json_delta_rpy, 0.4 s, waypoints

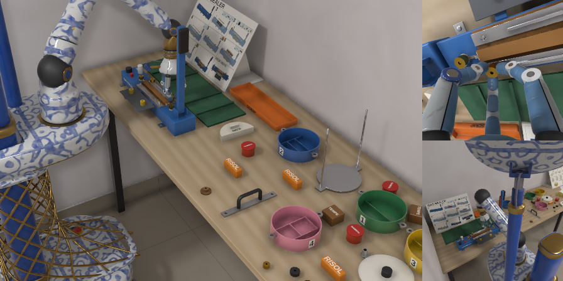R 474 -17 74, -13 -16 -98, 72 66 -20, 14, tips 0 -16 147, 12 7 146, -12 8 147. Base. Camera -400 -1761 1245, 42 70 -58, 86 -52 0

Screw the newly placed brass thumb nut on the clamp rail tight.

{"arm": {"position": {"x": -1.1, "y": 0.8, "z": 0.0}, "rotation": {"roll": -2.6, "pitch": -9.9, "yaw": -51.8}, "grip": 0.00, "thumb": {"thumb_x": 0.0, "thumb_y": 10.1, "thumb_z": -5.0}, "index": {"index_x": -9.0, "index_y": -5.1, "index_z": -5.0}, "middle": {"middle_x": 10.4, "middle_y": -7.6, "middle_z": -6.4}}}
